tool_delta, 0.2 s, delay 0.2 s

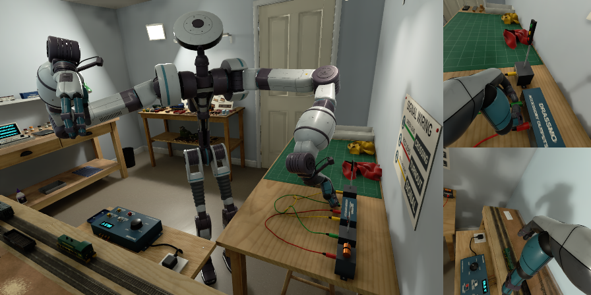R -446 162 717, 0 100 0, 32 0 -95, 119, tips 21 -14 152, 30 130 154, 6 130 155. L 418 589 810, 39 81 -44, -42 -27 -87, 0, tips 24 -44 133, 27 -70 136, 9 -55 79. Base. Camera 616, -3 35 94, 100 8 0

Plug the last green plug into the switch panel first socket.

R501501500500500500500 L510500507500500500500t504481490i504519488m500500499 B500500500
